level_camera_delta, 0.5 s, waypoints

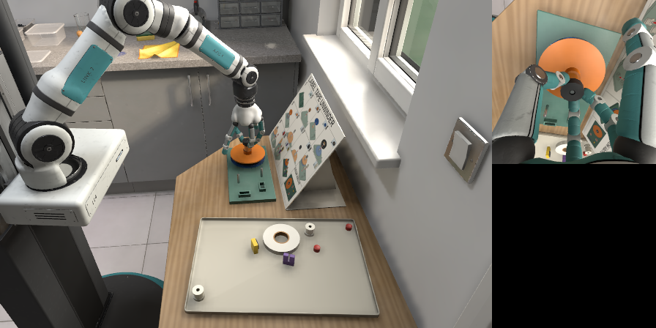R -8 722 1081, 3 100 1, 80 -2 -59, 25, tips 0 -24 146, 92 -30 144, 10 15 146, -11 15 146, -92 -30 144. Base. Camera 820, -1 60 80, 100 2 0

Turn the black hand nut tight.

R499499503503585502486t500527483i498501501m486478483r516479483l503501501 B500500500
